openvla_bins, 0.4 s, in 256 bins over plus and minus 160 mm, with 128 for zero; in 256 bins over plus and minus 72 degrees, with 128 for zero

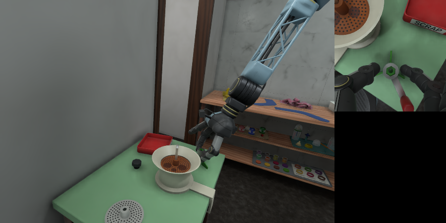R 136 158 681, -48 83 28, -6 -35 94, 41, tips 0 -33 176, 30 123 159, 0 31 178, -30 123 158. Base. Camera 1216, 6 -94 -33

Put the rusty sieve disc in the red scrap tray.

119 88 100 128 131 130 69 128 128 128 128 128 127 128 128 128 128 129 127 128 128 128
